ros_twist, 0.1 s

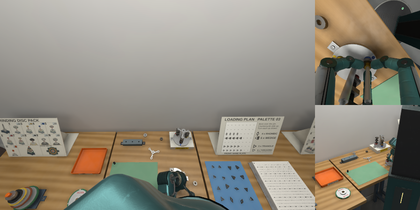R 256 102 883, 0 0 -100, -92 40 0, 17, tips 0 -18 136, 15 8 136, -14 8 136. Base. Head 50 46. Camera 82 61 1729, 45 53 -72, 76 -65 0

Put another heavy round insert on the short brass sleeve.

twist: {linear: {x: -0.005, y: -0.006, z: 0.109}, angular: {x: 0.00, y: 0.00, z: 0.00}}
gripper: {position: 0.040}
thumb: {thumb_x: 0.000, thumb_y: -0.029, thumb_z: 0.000}
index: {index_x: 0.023, index_y: 0.008, index_z: 0.000}
middle: {middle_x: -0.025, middle_y: 0.008, middle_z: 0.000}
cmd_vel: {linear: {x: 0.000, y: 0.000}, angular: {z: 0.00}}
head: {pan: 0.00, tilt: 0.00}
